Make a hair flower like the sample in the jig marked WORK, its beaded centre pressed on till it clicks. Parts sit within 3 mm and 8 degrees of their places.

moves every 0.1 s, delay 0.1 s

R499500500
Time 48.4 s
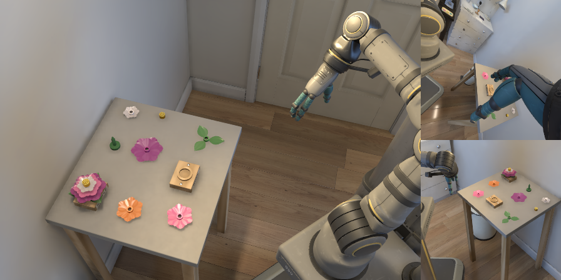C554 R562698423500600500416500446081t513490603i518589604m503590605e608658366

B500499497
B499497489
B498495479
B496492468
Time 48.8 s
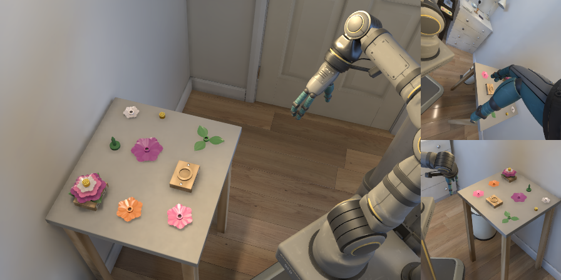C554 R564698424500600500415500447081t513490603i518589604m503590605e608659366

B495490457
B494487447
B494485440
B493483433
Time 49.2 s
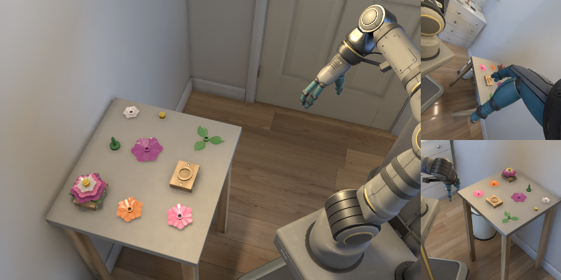C554 R572698432500600500409500459081t513490603i518589604m503590605e608659369

B492482427
B491482422
B490481419
B490480418
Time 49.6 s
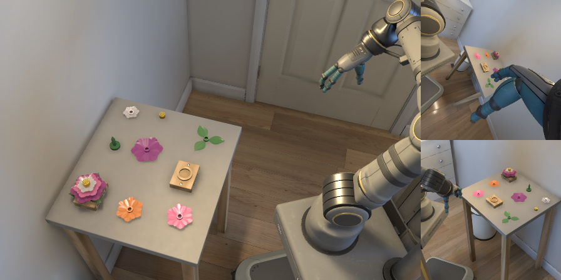C554 R587698443500600500402500480081t513490603i518589604m503590605e609659374

B491480418
B491481420
R498499499 B491482424
B492483429
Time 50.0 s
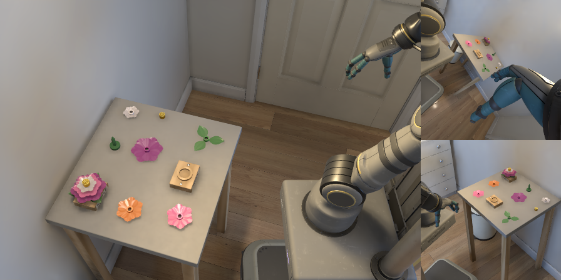C554 R606698452500600500400500503081t513490603i518589604m503590605e611659379

B493484434
B494486441
B494488450
B496490461
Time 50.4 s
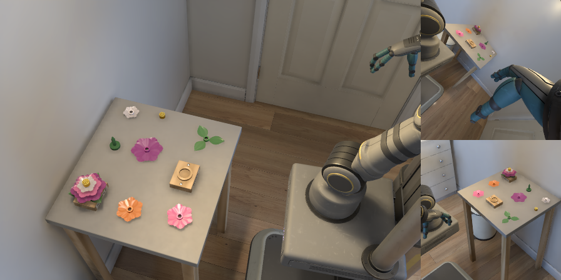C554 R622698455500600500402500522081t513490603i518589604m503590605e613658382

B497493471
B498496481
B499497492
B505492499
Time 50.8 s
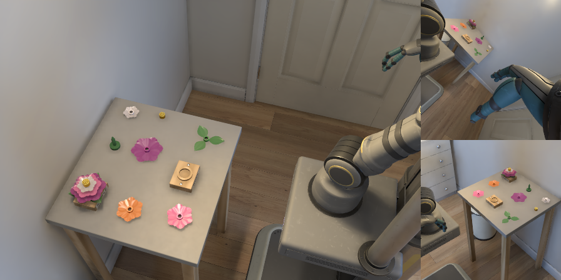C554 R629698455500600500404500529081t513490603i518589604m503590605e615658383

B513480501
B520466500
B525456500
B528453500
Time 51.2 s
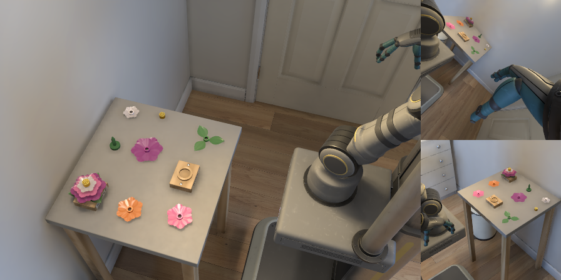C554 R626698466500600500404500529081t513490603i518589604m503590605e612658392

B527456500
B522464500
B514476500
B506490500
